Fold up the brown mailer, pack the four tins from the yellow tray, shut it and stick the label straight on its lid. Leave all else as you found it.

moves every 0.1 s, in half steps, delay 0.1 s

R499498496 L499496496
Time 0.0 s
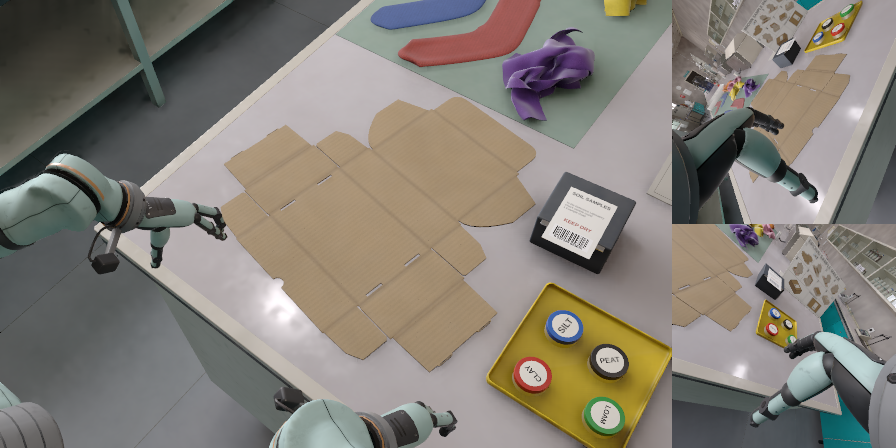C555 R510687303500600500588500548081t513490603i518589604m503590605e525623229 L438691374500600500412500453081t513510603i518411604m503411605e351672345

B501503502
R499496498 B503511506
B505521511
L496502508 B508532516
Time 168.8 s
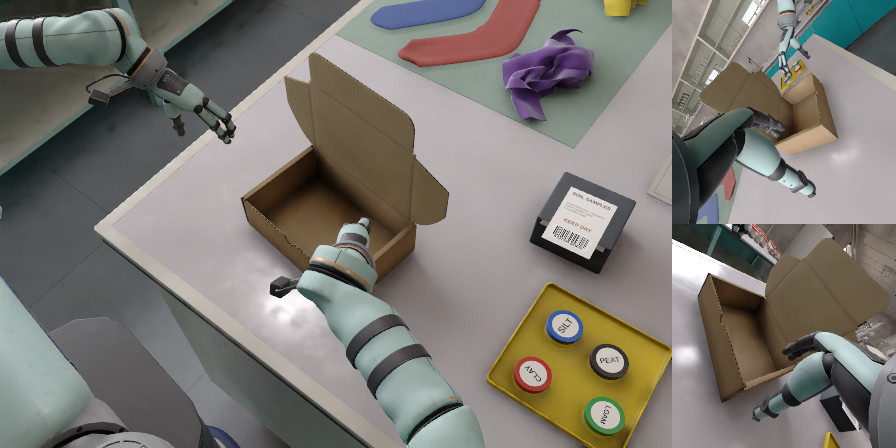C555 R498700370503599514522485596078t512494605i518584605m504585605e521655274 L434691430517599496406517531078t513506605i517415605m504416606e337655434

R548492449496504502500 L391472496497474497500
R548492449496504502500 L394474494497476497500
R548492449497504500500 L397474496499474499500e464340392
R548494452497504500500 L402474502500472500500e460410399
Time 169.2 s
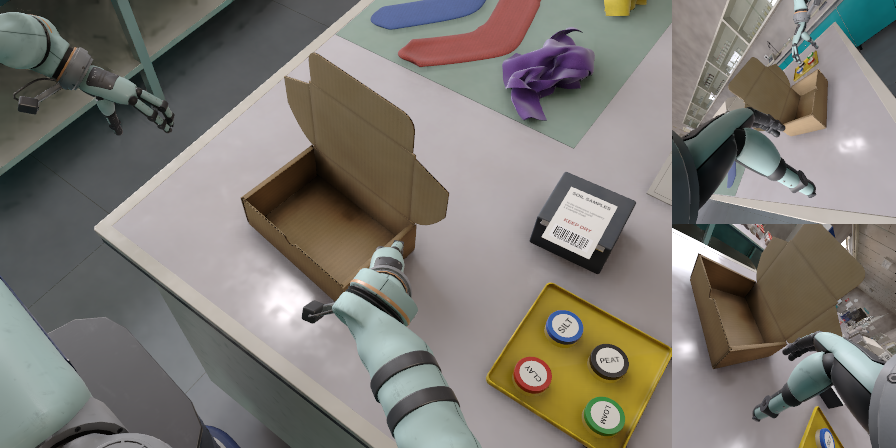C555 R508698359503599512525488596078t512494605i518584605m504585605e519648261 L411686429520598498403520512078t513506605i517415605m504416605e316625417

R530496471 L438480502499482499500
hold
L493500504
hold
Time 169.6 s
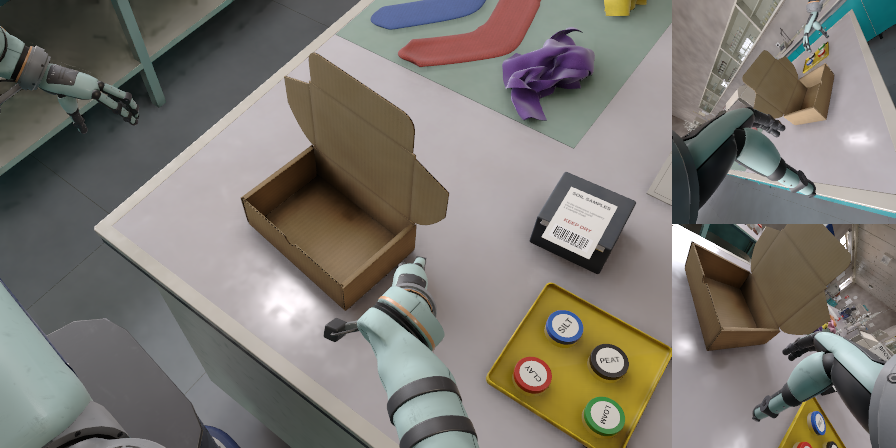C555 R514698353503599511526489596078t512494605i518584605m504585605e517645254 L400683429521598500402521501078t513506605i517415605m504416605e310613402

hold
hold
hold
R498498496 L498496496
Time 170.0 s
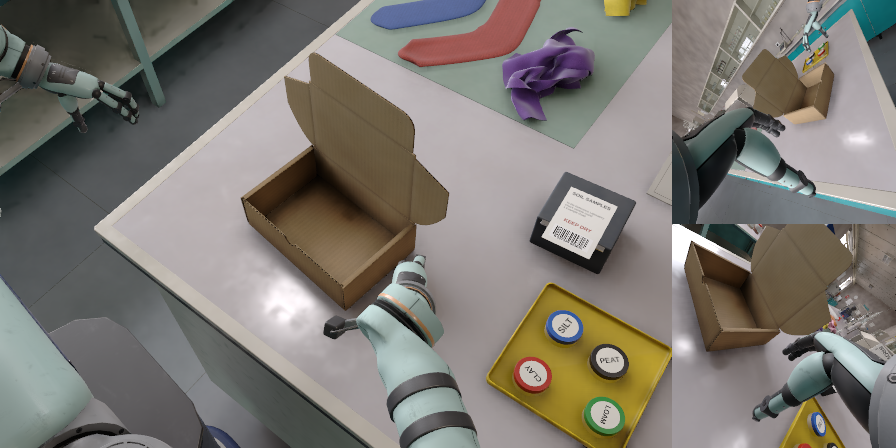C555 R514698354503599511526489596078t512494605i518584605m504585605e517645254 L400683430521598500402521501078t513506605i517415605m504416605e310613402

R500498497
L500498497
hold
hold
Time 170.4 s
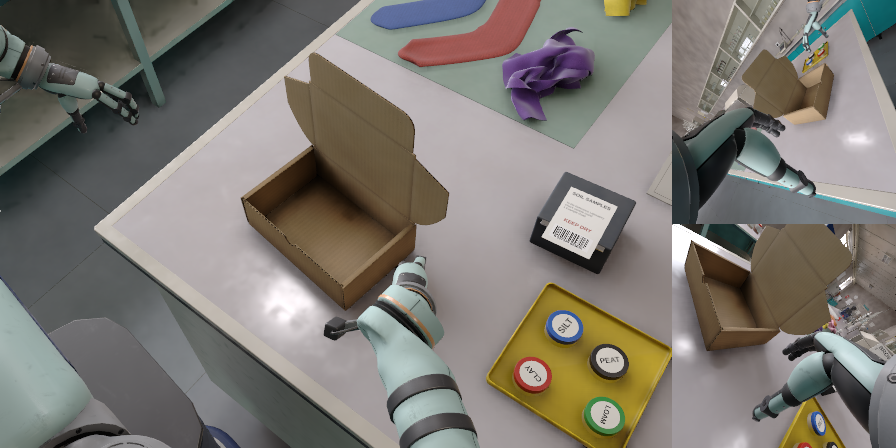C555 R514698353503599511526489596078t512494605i518584605m504585605e517645254 L400683429520598500402520501078t513506605i517415605m504416605e310613402

hold
R536502482497488500500
R575508466494474500500
R589506463496470499500
R589506463497472500500
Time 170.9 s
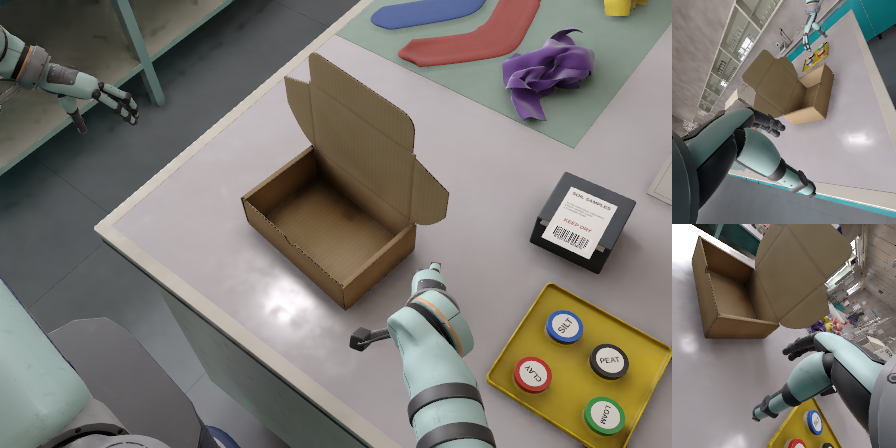C555 R522699350501600508517491598078t512494605i518584605m504585605e516643251 L400683429521598500402521501078t513506605i517415605m504416605e310613402

R585512465497472500500
R581518466496472499500
R578528466496472499500
R574534468496474499500
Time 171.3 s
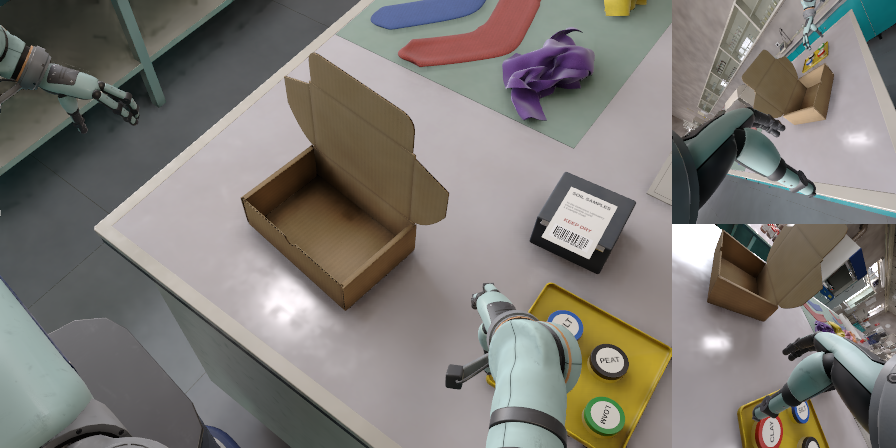C555 R542703342500600506495494600078t512494605i518584605m504585605e516646251 L401683429521598500402521501078t513506605i517415605m504416605e310613402

R568546471496476499500
R560552474497480497500
R535534483499488499500
hold
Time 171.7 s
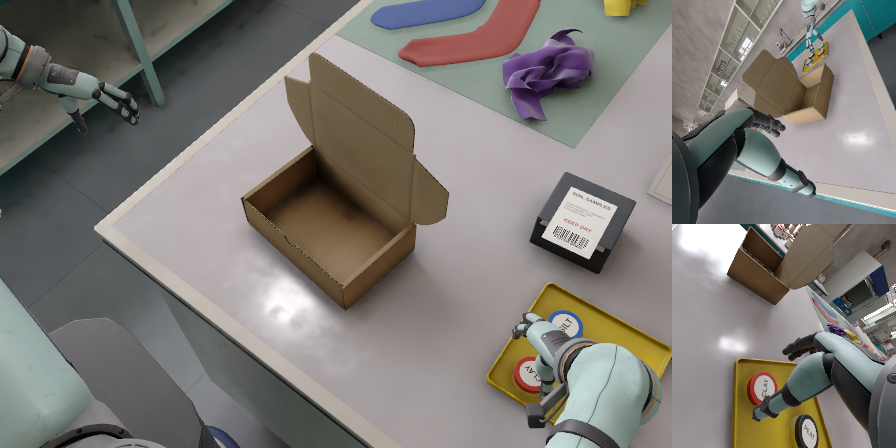C555 R557713336498600504477496597078t512494605i518584605m504585605e519657259 L401683429520598500402520501078t513506605i517415605m504416605e310613402

hold
R496496499
hold
hold
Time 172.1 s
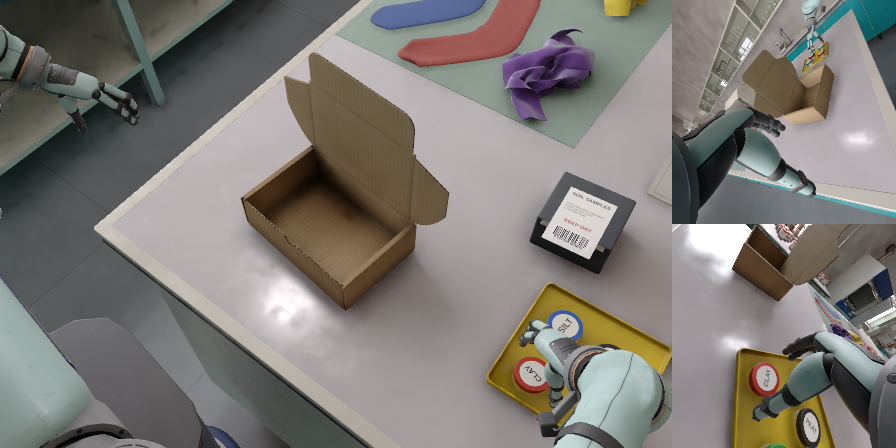C555 R559714335499600503475496597078t512494605i518584605m504585605e519658260 L400683429521598500402521501078t513506605i517415605m504416605e310613402

R500498503
hold
R499496501
hold
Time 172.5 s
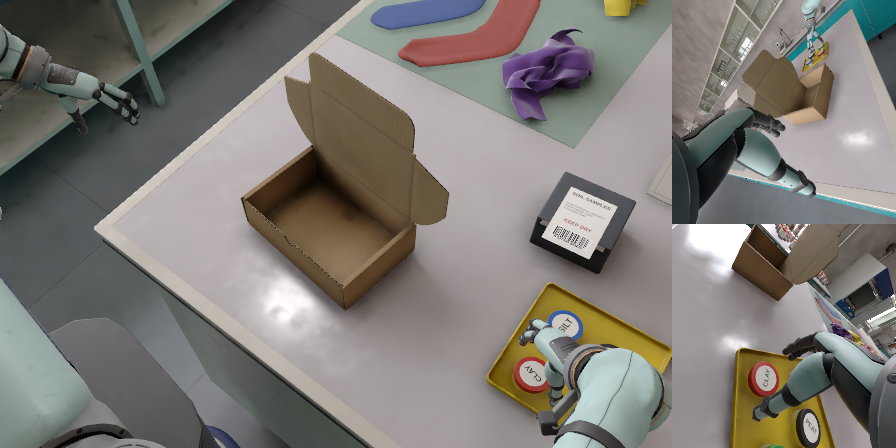C555 R559715336499600503475497597078t512494605i518584605m504585605e519658260 L401683429520598500402520501078t513506605i517415605m504416605e310613402

hold
R495532506500500497500t500503500i500497500m500497500
R492564514t500505500i500494500m500494500
R495554509
